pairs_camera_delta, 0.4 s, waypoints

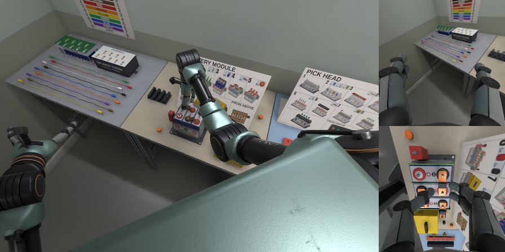R -5 -108 793, 0 51 86, 33 -81 49, 28, tips 0 -23 146, 12 21 147, -12 22 147. L -446 8 522, -40 -53 75, 91 -15 38, 126, tips 0 75 145, 12 -74 147, -12 -74 147. Base. Camera 800, 0 -51 -86

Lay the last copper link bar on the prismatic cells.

R: position x=+55 y=-1 z=-26 rotation rx=+4.3 ry=-19.2 rz=-32.9 grip=+1 thumb thumb_x=+0 thumb_y=+1 thumb_z=+0 index index_x=+0 index_y=+1 index_z=+0 middle middle_x=+0 middle_y=+0 middle_z=+0 | L: position x=+0 y=+0 z=+0 rotation rx=-0.1 ry=+0.0 rz=+0.0 | base forward=+0 left=+0 turn_left=+0.0
